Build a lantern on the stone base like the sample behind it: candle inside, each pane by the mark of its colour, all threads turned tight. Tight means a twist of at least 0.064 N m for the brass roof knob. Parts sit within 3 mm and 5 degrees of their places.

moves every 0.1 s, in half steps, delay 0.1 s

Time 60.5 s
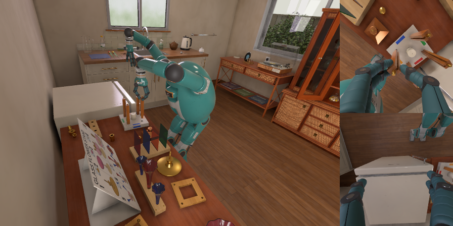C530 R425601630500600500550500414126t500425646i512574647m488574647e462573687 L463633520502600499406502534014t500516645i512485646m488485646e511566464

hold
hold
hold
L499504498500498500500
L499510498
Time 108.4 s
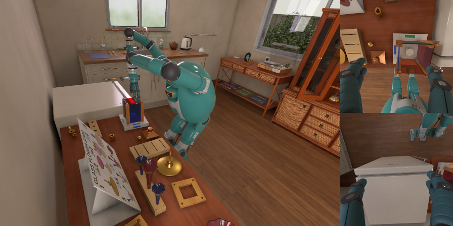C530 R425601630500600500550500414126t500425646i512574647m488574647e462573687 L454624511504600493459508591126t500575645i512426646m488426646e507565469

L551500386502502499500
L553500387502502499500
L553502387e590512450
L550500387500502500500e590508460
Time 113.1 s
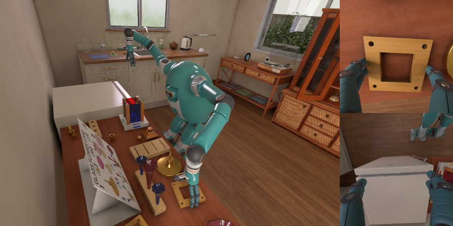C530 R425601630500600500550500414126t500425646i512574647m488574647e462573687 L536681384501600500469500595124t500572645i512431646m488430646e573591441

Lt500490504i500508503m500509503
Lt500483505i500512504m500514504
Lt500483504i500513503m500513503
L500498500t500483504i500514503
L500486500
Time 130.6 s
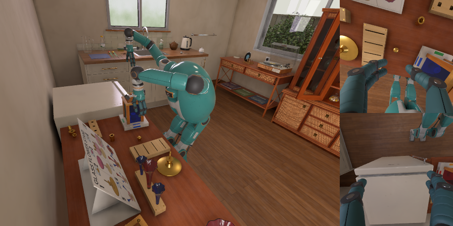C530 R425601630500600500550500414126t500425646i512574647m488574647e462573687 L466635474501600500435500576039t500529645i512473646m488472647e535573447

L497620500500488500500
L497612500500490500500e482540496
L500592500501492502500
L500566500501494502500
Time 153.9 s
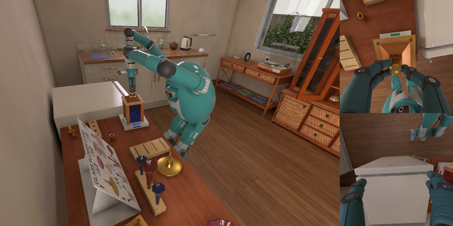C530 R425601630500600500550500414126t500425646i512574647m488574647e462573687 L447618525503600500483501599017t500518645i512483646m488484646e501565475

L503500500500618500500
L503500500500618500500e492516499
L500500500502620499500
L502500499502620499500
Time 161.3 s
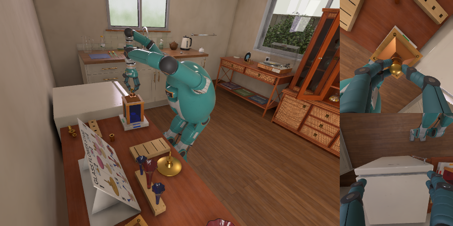C530 R425601630500600500550500414126t500425646i512574647m488574647e462573687 L447619525502600501415501553017t500518645i512484647m488484646e504560476

L500500500500620500500
L500502500500620500500
L501502502500618500500e490520497
L502500499500618500500
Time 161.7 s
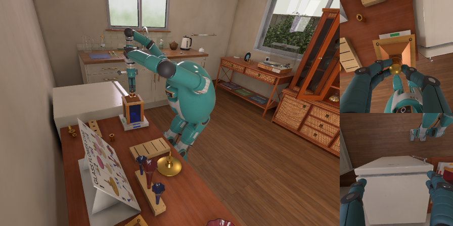C530 R425601630500600500550500414126t500425646i512574647m488574647e462573687 L447619525503600499498501600017t500518645i512484647m488484646e501566475

L502502499500618500500
L502502499502618499500
L500502500500620497500e495518496
L500502500499620498500
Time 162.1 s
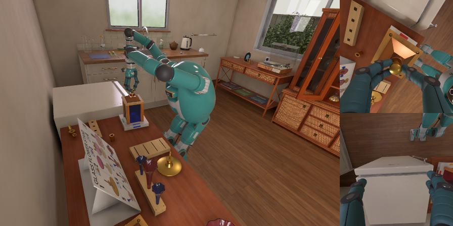C530 R425601630500600500550500414126t500425646i512574647m488574647e462573687 L447619525502600498567500574017t500518645i512484647m488484646e499570474

L502502499500618500500
L502502499500592500500
L502502499500548500500t500485494i500514495m500509497
Li500516494m500506498
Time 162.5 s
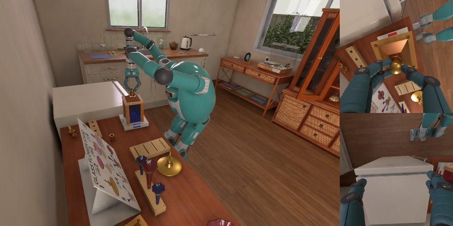C530 R425601630500600500550500414126t500425646i512574647m488574647e462573687 L447619525500600497600500503016t500518645i512482647m488487646e498574473

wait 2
Lt500493497i500509497m500503499
Lt500501500i500500501m500501500
Lt500502500i500499500m500499500
Lt500502500i500497500m500497500
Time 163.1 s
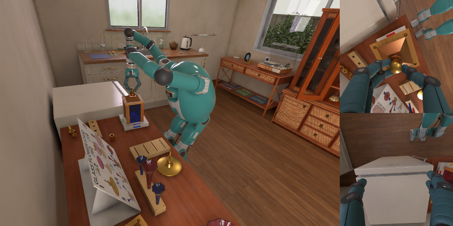C530 R425601630500600500550500414126t500425646i512574647m488574647e462573687 L448619525500600497600500497018t500519645i512480647m488487646e498574473

Lt500503500i500496500m500495500
L498500501t500508500i500492499m500489500
Lt500516500i500486499m500478500
Lt500517500i500485499m500478500
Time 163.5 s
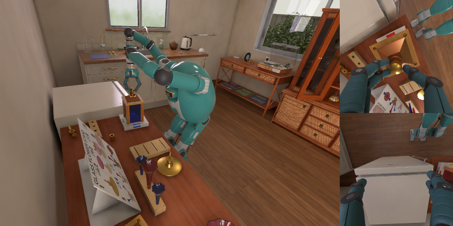C530 R425601630500600500550500414126t500425646i512574647m488574647e462573687 L447619525500600497600500497035t500527646i512473647m488476646e498574474

Lt500512500m500485501
Li500494500m500494500
hold
hold
L500492500
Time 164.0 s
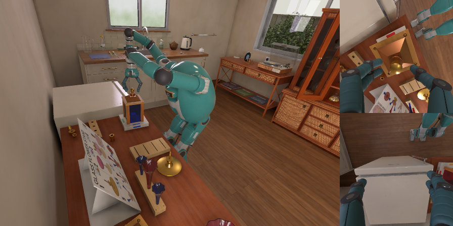C530 R425601630500600500550500414126t500425646i512574647m488574647e462573687 L447619525500600497600500497059t500539646i512462647m488462646e498574474

L500478500
L504460502e510462510
L510446507e515448514
L529446515e519452508
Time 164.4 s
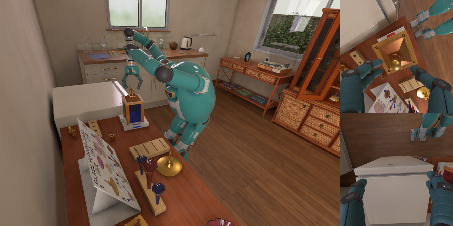C530 R425601630500600500550500414126t500425646i512574647m488574647e462573687 L448613525500600497600500497059t500539646i512462647m488462646e499570475

L555458529e518466501
L570476540e518476497
L575490543e518478497
L566498538
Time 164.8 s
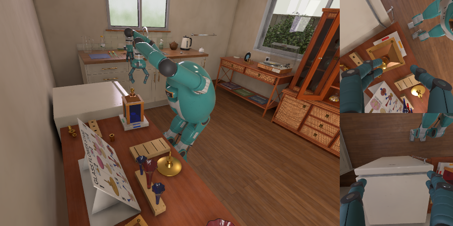C530 R425601630500600500550500414126t500425646i512574647m488574647e462573687 L460605532500600497600500497059t500539646i512462647m488462646e503562475

L552502529
L530502517
L512500506
hold
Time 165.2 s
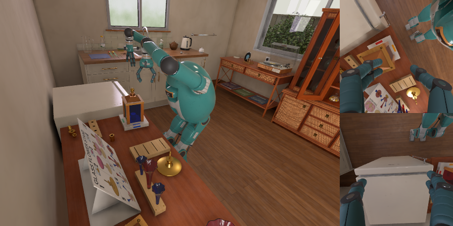C530 R425601630500600500550500414126t500425646i512574647m488574647e462573687 L469605538500600497600500497059t500539646i512462647m488462646e505560475

hold
hold
L500500500
hold
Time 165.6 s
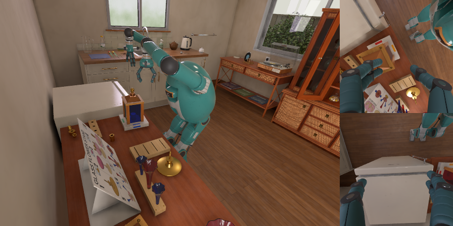C530 R425601630500600500550500414126t500425646i512574647m488574647e462573687 L469605538500600497600500497059t500539646i512462647m488462646e505560475

hold
hold
hold
hold
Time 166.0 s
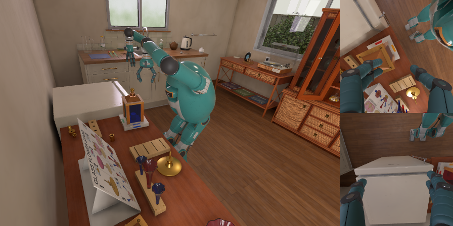C530 R425601630500600500550500414126t500425646i512574647m488574647e462573687 L469605538500600497600500497059t500539646i512462647m488462646e505560475

done
